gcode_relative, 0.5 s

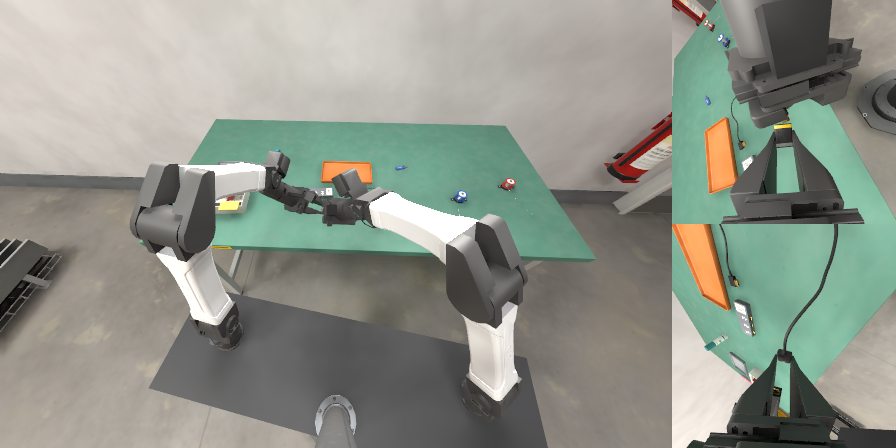R 461 84 910, 36 51 -78, -84 -18 -51, 18. L 451 143 937, 27 -62 -74, -90 12 -43, 21. Camera 24 15 1495, 56 12 -82, 20 -98 0

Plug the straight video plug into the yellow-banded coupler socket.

T1 G91 G1 X-72.3 Y1.3 Z55.7 A-2.6 B-18.2 C-3.8 S7.9
T2 G91 G1 X-48.1 Y-1.5 Z52.5 A-5.7 B-18.9 C-0.2 S11.2
